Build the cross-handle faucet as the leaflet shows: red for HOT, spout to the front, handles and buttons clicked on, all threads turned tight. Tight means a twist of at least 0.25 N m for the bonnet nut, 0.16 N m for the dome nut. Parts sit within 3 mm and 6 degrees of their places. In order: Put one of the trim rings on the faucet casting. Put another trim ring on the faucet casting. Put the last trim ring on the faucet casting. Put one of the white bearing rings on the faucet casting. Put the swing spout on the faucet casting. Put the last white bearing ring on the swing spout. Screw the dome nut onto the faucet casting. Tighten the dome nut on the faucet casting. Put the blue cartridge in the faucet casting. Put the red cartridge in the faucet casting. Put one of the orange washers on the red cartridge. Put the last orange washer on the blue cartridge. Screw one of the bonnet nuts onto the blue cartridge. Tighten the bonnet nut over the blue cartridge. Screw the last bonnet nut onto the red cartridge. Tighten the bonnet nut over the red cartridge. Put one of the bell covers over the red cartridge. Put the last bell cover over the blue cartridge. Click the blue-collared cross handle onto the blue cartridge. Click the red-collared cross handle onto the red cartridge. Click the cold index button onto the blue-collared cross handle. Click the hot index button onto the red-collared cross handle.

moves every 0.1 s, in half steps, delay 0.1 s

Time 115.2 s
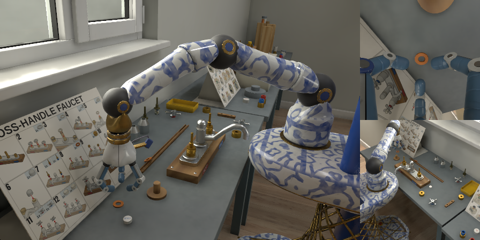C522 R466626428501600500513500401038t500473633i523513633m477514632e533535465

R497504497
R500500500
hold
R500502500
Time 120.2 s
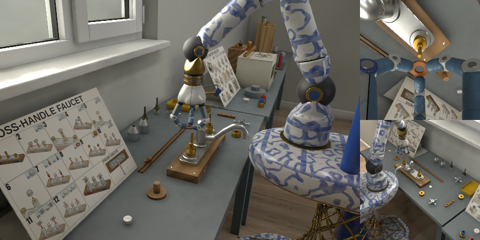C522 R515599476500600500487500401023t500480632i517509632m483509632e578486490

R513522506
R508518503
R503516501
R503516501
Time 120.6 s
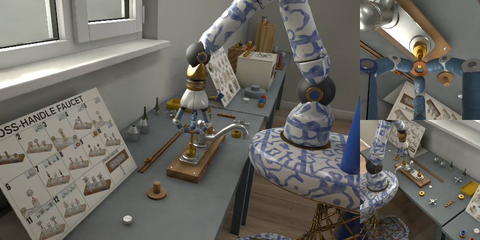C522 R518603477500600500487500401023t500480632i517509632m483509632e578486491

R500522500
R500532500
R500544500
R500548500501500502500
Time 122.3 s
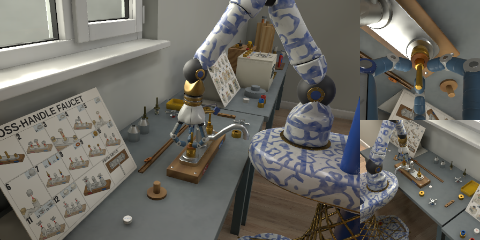C522 R515614476499600500487500401028t500477632i519510632m481510632e568491492

R405506536490498480500
R405528549482494468500i501501501m499501501
R410544551477492462500
R419550546476494460500
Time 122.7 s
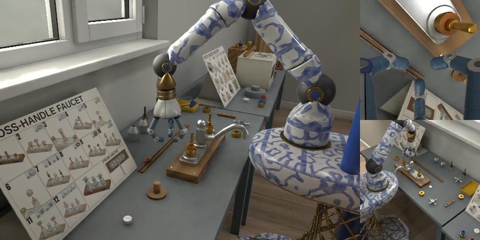C522 R497614483513599493489495401037t500473632i523513632m477513632e553505501

R427552534479494467500
R435550520484496476500
R450540504492498486500
R463530493
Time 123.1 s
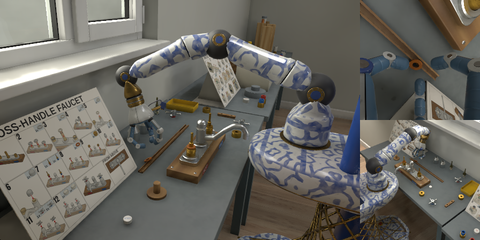C522 R481624490537590479490482402038t500473632i523513633m477513633e534539504

R477516491
hold
hold
hold
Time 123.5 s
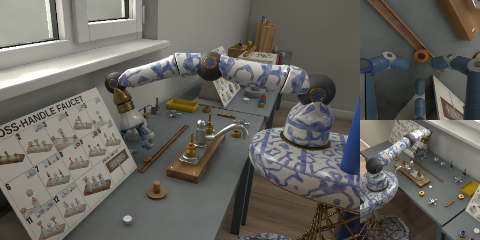C522 R476628489540589478490481402038t500473632i523513633m477513633e530552498

R506512498
R511524494499500503500
R516532492
R518534491
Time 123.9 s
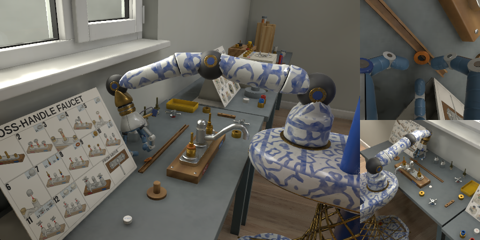C522 R477630488539589478490481402038t500473632i523513633m477513633e530550499

R515528494
R511518496
R506508498
hold
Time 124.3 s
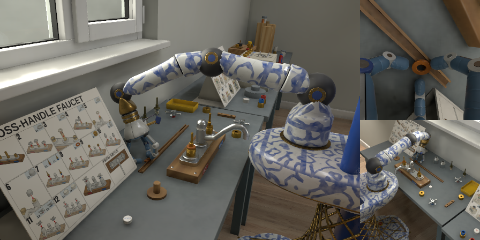C522 R480636487539590478490480402037t500473632i523513633m477513632e531548501

hold
Rt500506501i495497500m503498501
R502502499500500500500
Rt500505500i495497500m504497501
Rt500503500i495497500m504497501
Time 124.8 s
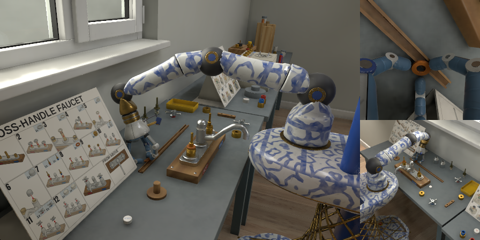C522 R480636486538590478490480402030t500477633i520511633m480512632e531548502

Rt500503499i495497499m504497500
Rt500501500i499500500m499500500
Rt500500498i496498497m503498497
Rt500502498i495497497m505497497
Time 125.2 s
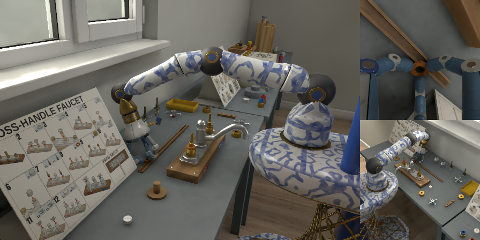C522 R480636486538590478490480402024t500480633i517510633m483510633e531548502

Rt500502498i495497497
Ri496498498
R500490500
R503470501
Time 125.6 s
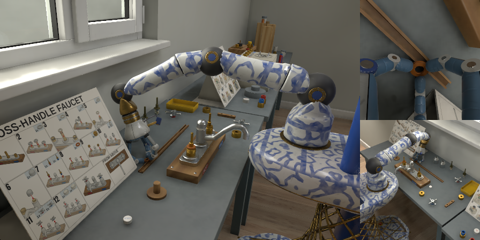C522 R480636486538590478490480402023t500479632i517509632m483510632e531548502

R512446508i495498497m505497497
R529426521503502503500
R547418533507506506500t500503499i494497497
R561418541511512513500t500504498i494497496m506496496
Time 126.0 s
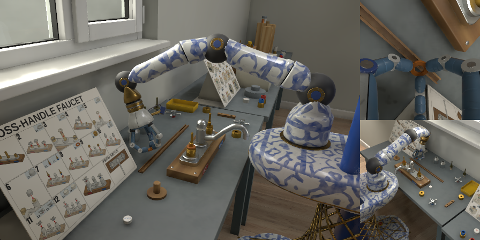C522 R485624489536591479489482402023t500479632i516509632m483510632e535538504

R570422548515516518500i493496496m507496495
R576426553517520521500t500505497m508495495
R580432553517524523500
R583436554520526524500
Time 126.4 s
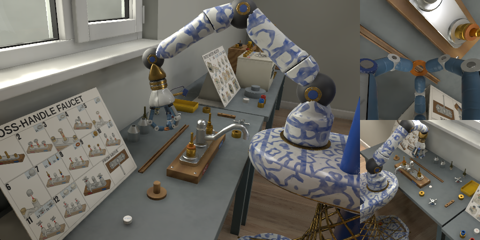C522 R497611498523596485480490402023t500479632i516509632m483510632e553510509

R585442555519526527500
R583446556516524526500
R587454559513522523500
R587462559512518519500
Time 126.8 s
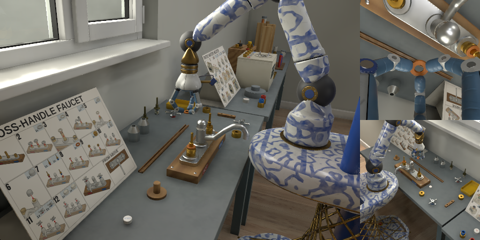C522 R514598510502600496464497407023t500479632i516509632m484510632e579488503

R582478557508514514500t500504497i494496496m506496496
R570498548505508507500
R548516535503504501500t500505497i493496496
R525528520
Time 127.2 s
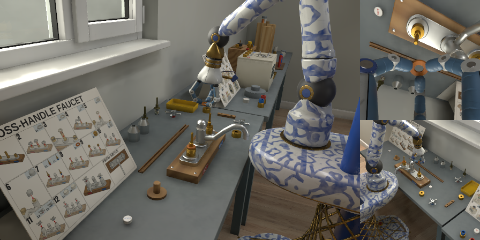C522 R531594521490599503454498411023t500479632i516509632m484509632e596481494

R510526509
R505512502500500500500
R502502499
hold
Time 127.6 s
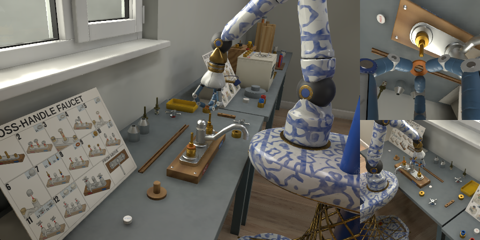C522 R535598524490599503454498411023t500479632i516509632m484509632e595481495

hold
R506508500496500489500
R512514498491500478500
R511520500493500481500
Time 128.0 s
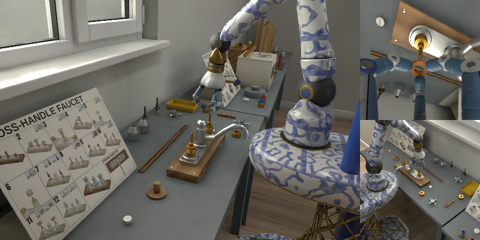C522 R536599524495600501454499411023t500479632i516509632m484509632e594482496

R506520500496500491500
R504518499
R502518499
R502524499
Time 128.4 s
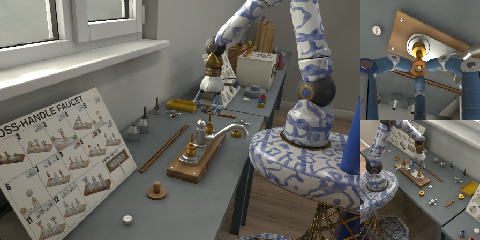C522 R537604524502600498454499411023t500479632i516509633m484509632e590484501

R500532500
R500542500
R500548500
R500542500i493495495m507495495
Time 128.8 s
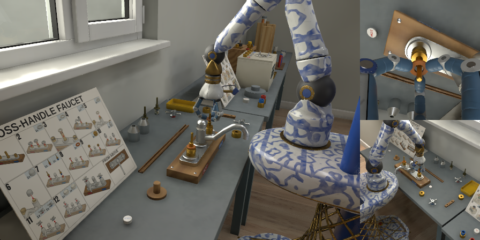C522 R537611523502600498454499411023t500479632i516509633m484509632e587486505

R500530500500500500500
R500516500
hold
hold
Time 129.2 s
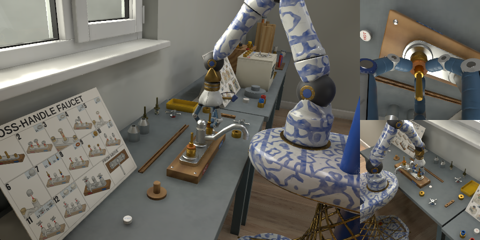C522 R537617523502600498454499411023t500479632i516509632m483509632e582489508

Rt500504498i495496497m505496497
R500500500500498500500t500501499i498499499m502499499
Rt500499500i501500500m499500500
R501496502500498500500i501501500m499501500
R508484510500500500500t500498500i502501500m498501500
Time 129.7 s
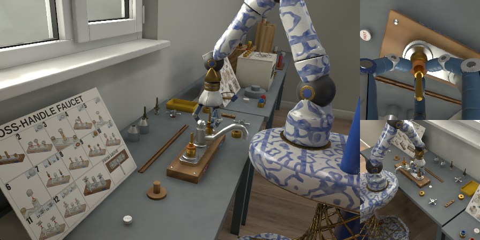C522 R537617523502600498454499411024t500478632i516509632m483509632e583489508

R513470523500504500500t500495500i505503500m496503500
R516468554500508500500t500490501i510506500m491506500
R515472584500514500500i510506501m491506501
R516482603500526500500m493504501
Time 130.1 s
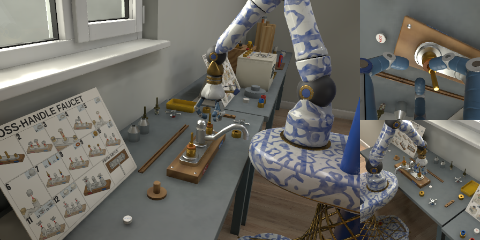C522 R540611532502600498451499413039t500471633i523513632m477513632e587487508

R512492609502538499500
R509498614502550499500i501501500
R507504613502558499500i500501500
R507508613504564500500
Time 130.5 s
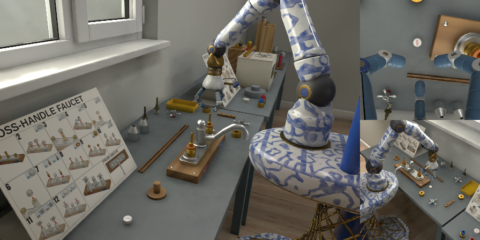C522 R542609555501600497427499432048t500468633i528516633m473516633e587491516

R507510613504566500500
R507512613503568501500
R504516612503568501500
R501520611504564500500
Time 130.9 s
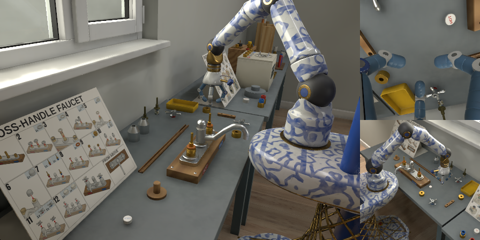C522 R544611576501600498405500468048t500468633i528516633m472516633e584499527

R501522609504558500500
R503526608504548500500
R501532604503538501500
R500534590503524501500
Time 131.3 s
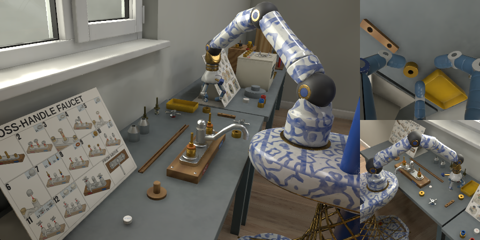C522 R545616599501600499401501510048t500468633i528516633m472516633e579512539

R499536571503512501500
R499534548
R497530527
R498518511503500501500
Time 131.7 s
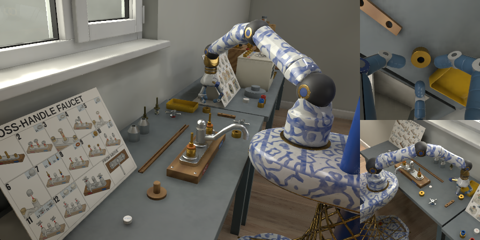C522 R545624616501600499402501522048t500468633i528516633m472516633e577528548

hold
hold
hold
hold
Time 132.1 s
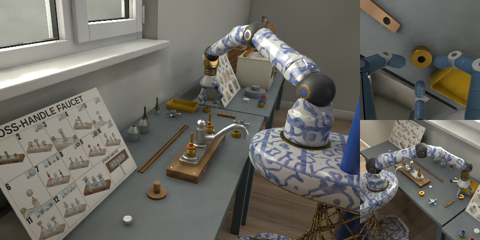C522 R545626617500600500402500522048t500468633i528516633m472516633e577531549

R498516501
R498532501
R498544501
R498544501
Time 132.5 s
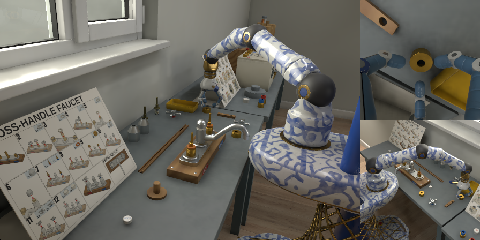C522 R545629617500600500402500522048t500468633i528516633m472516633e577532550

R498536501
R498526501
hold
hold
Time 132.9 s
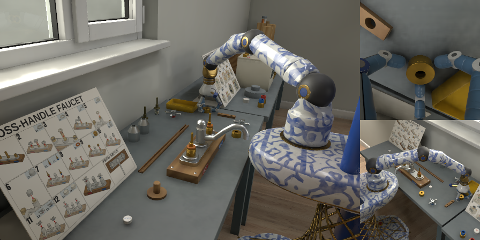C522 R544637617500600500402500522048t500468633i528516633m472516633e576537551

hold
R500500500
Rt500502500i498499500m502499500
Rt500505500i496498500m504498500
Rm505497500
Ri495497500m505497500
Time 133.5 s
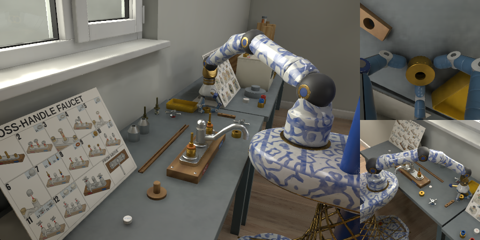C522 R544638617500600500402500522045t500470633i526515633m474515633e576538551

Rt500504500i495497500m505497500
Rt500506500i499499500m505497500
Rt500502498i497498498m503499498
Rt500505497i491495495m508496495
